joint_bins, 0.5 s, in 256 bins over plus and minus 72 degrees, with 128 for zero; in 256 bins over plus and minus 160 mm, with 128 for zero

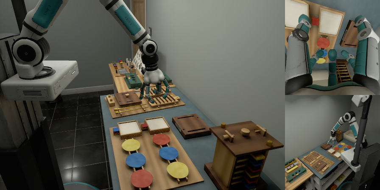R joints -10 30 112 -8 28 40, 589 76 200, 18 -3 -98, 90 -41 18, 81, tips 0 -92 146, 86 -28 147, 20 28 146, 11 -15 109, -33 -11 147. Torso joints 870. Base. Camera 549 -813 647, -3 90 -44, 100 3 -1

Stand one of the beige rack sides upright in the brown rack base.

111 149 108 123 121 218 131 128 128 128 128 128 128 128 128 128 128 128 128 128 128 128 128 128 128 128
